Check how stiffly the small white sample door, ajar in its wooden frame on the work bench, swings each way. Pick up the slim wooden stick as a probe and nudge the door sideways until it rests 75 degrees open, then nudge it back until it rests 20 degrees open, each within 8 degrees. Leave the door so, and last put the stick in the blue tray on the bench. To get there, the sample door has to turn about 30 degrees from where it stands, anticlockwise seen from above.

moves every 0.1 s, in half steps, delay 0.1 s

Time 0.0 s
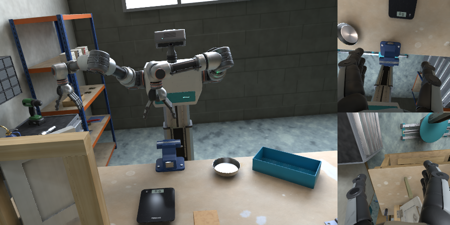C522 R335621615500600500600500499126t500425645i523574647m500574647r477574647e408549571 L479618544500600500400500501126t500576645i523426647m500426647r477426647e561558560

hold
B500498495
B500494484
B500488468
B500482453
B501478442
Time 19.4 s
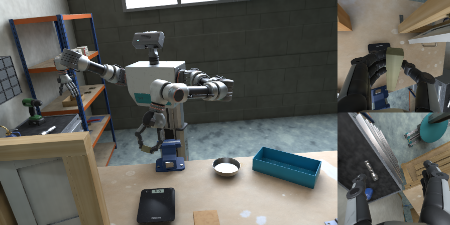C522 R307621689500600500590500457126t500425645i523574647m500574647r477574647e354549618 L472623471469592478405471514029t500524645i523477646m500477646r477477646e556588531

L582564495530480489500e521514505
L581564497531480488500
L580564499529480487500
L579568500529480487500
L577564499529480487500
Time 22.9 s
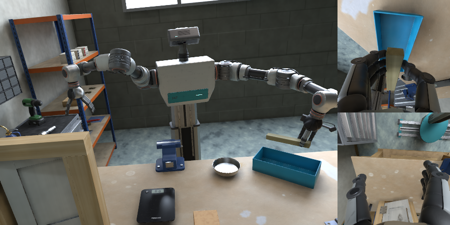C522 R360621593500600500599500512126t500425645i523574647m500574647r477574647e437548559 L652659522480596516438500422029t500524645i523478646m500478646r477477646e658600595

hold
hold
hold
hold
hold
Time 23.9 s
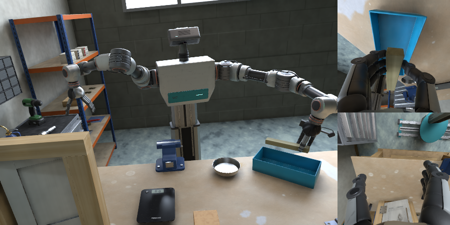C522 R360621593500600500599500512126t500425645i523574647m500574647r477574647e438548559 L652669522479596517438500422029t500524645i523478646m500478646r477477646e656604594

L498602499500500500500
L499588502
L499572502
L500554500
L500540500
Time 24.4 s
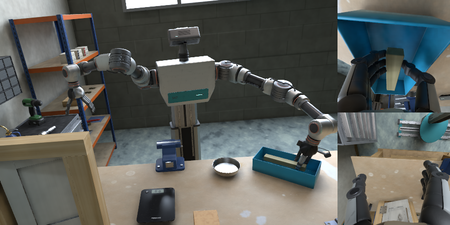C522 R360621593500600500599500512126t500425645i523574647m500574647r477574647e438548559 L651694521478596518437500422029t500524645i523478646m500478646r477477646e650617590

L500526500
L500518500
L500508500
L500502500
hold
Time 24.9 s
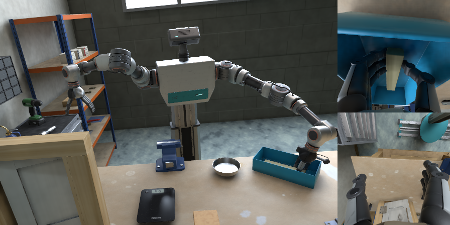C522 R360621593500600500599500512126t500425645i523574647m500574647r477574647e438548559 L651701521478596517437500422029t500524645i523478646m500478646r477477646e647621589

hold
L500500500t500489497i500507498m500507498r500507498
L500502500t500501500i500501500m500501500r500501500
Li500499500m500499500r500499500
Lt500501500i500498500m500498500r500498500
L500500500t500501500i500497500m500497500r500497500
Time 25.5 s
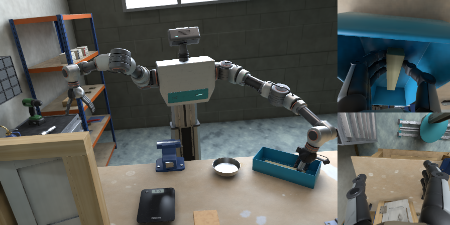C522 R360621593500600500599500512126t500425645i523574647m500574647r477574647e438548559 L651702521479596517437500422033t500527645i523477646m500477646r477476647e647621589

L500496500t500502500i500497500m500497500r500497500
L500480500t500508499i500491500m500492500r500492500
L500460500t500513499i500487500m500487500r500487500
L500436500t500517499i500483500m500483500r500483500
L500416500t500514500i500486500m500486500r500486500
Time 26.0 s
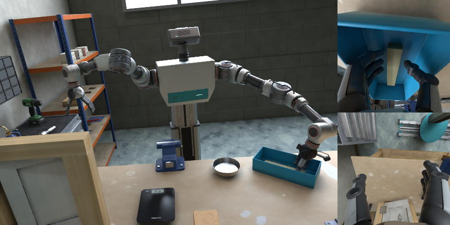C522 R360621593500600500599500512126t500425645i523574647m500574647r477574647e438548559 L651696521479596517437500422050t500535645i523467646m500467647r477466647e649618590

L500404503
L500402503
L500406500
L498414499
L498434499
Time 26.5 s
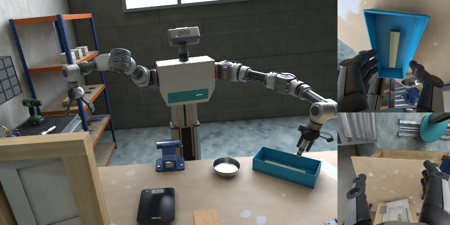C522 R360621593500600500599500512126t500425645i523574647m500574647r477574647e438548559 L651670521479596517437500422073t500546645i523455646m500456647r477455647e656606594

L500454500
L500476500
hold
hold
hold
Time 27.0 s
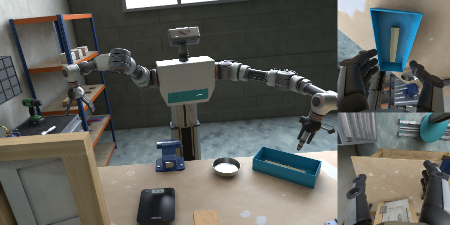C522 R360621593500600500599500512126t500425645i523574647m500574647r477574647e438548559 L651661521479596517437500422073t500546645i523455646m500456647r477455647e657601594

hold
hold
hold
hold
hold
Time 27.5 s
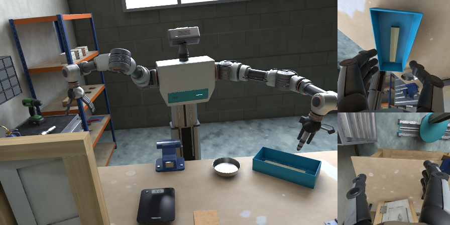C522 R360621593500600500599500512126t500425645i523574647m500574647r477574647e438548559 L651661521479596517437500422073t500546645i523455646m500456647r477455647e657601594

done
